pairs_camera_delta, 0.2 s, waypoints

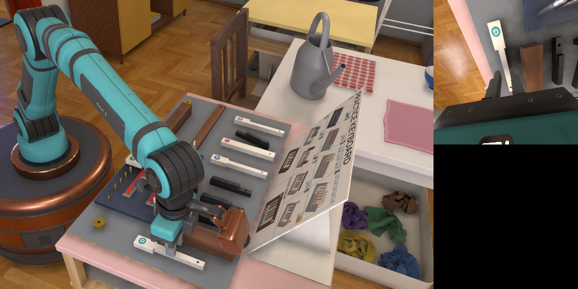R -91 214 787, -8 76 64, 36 -58 73, 20. Camera 731, 8 -76 -64

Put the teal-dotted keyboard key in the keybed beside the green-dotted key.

position x=-1 y=+18 z=+14
